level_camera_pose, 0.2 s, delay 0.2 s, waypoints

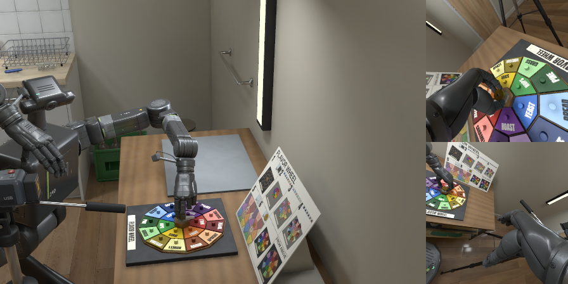R -460 604 1130, -1 100 1, 96 1 -27, 96, tips 15 -12 123, 21 106 124, 4 106 125, -13 107 122, -28 104 102. L -119 923 1383, 0 100 0, 0 0 100, 22, tips 15 -27 124, 24 -64 125, 6 -65 126, -10 -43 56, -22 -42 51. Base. Camera 997, -1 43 90, 100 1 0
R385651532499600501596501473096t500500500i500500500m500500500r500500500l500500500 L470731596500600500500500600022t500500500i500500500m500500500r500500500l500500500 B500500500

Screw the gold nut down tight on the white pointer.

R385651532500600500596500472096 L470731596500600500576500565007t499492498i499504498m500505498
